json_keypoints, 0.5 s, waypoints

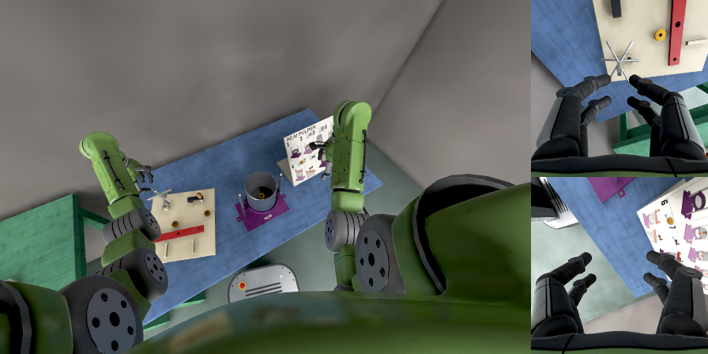R 446 -329 298, 0 0 -100, 97 -22 0, 76, tips 18 -46 146, 18 46 146, -18 46 146, -18 -46 147. L 573 407 206, 0 0 -100, -98 21 0, 24, tips 18 20 147, 18 -20 147, -18 -20 147, -18 20 147. Base. Camera 100 -13 909, 50 -11 -86, -21 -98 0
{"right": {"points": [446.5, -328.8, 418.2, 399.6, -318.2, 298.2, 493.2, -339.7, 298.2], "thumb": [18.4, -46.4, 146.2], "index": [18.4, 45.7, 146.4], "middle": [-18.4, 45.6, 146.4], "ring": [-18.4, -45.8, 146.6]}, "left": {"points": [572.8, 407.0, 326.2, 551.7, 411.7, 206.1, 594.9, 402.2, 206.2], "thumb": [18.4, 20.4, 146.6], "index": [18.4, -19.9, 146.5], "middle": [-18.4, -19.9, 146.5], "ring": [-18.4, 20.2, 146.5]}, "base": [0.0, 0.0, 0.000]}

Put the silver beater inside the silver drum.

{"right": {"points": [446.5, -328.7, 418.2, 399.3, -318.0, 298.3, 493.4, -339.5, 298.2], "thumb": [18.4, -46.6, 146.4], "index": [18.4, 46.1, 146.4], "middle": [-18.4, 46.3, 146.4], "ring": [-18.4, -45.6, 146.7]}, "left": {"points": [574.7, 408.6, 287.5, 552.3, 413.6, 167.7, 595.8, 404.0, 167.4], "thumb": [18.4, 20.4, 146.9], "index": [18.4, -20.2, 146.6], "middle": [-18.4, -20.2, 146.6], "ring": [-18.4, 20.5, 146.6]}}
